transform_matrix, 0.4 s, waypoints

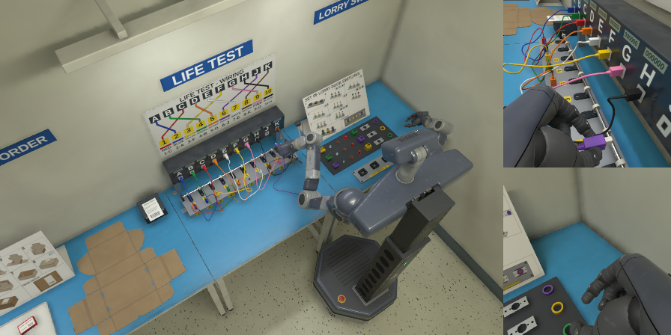R 395 -504 177, 49 41 -77, 64 -77 0, 12, tips 15 28 124, 15 66 125, 6 44 74, -10 40 67, -21 39 60. L 643 176 178, 64 -1 -77, -1 -100 1, 1, tips 16 -35 124, 17 -58 125, 7 -45 63, -10 -43 56, -22 -42 51. Base. Camera -358 858 1855, 48 -25 -84, -52 -85 -5
right matrix: 0.590 0.641 0.491 0.395 0.490 -0.768 0.412 -0.504 0.641 -0.002 -0.767 0.177; gripper: 0.012; thumb: 0.015 0.028 0.124; index: 0.015 0.066 0.125; middle: 0.006 0.044 0.074; ring: -0.010 0.040 0.067; little: -0.021 0.039 0.060
left matrix: 0.766 -0.006 0.643 0.643 0.000 -1.000 -0.008 0.176 0.643 0.006 -0.766 0.178; gripper: 0.001; thumb: 0.016 -0.035 0.124; index: 0.017 -0.058 0.125; middle: 0.007 -0.045 0.063; ring: -0.010 -0.043 0.056; little: -0.022 -0.042 0.051
base: 0.000 0.000 0.000

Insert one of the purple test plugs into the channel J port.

right matrix: 0.589 0.641 0.492 0.395 0.491 -0.767 0.412 -0.504 0.641 -0.001 -0.767 0.177; middle: 0.006 0.043 0.073; little: -0.021 0.039 0.059
left matrix: 0.761 0.003 0.649 0.704 0.004 -1.000 0.000 0.177 0.649 0.003 -0.761 0.177; gripper: 0.000; thumb: 0.018 -0.051 0.118; index: 0.019 -0.042 0.118
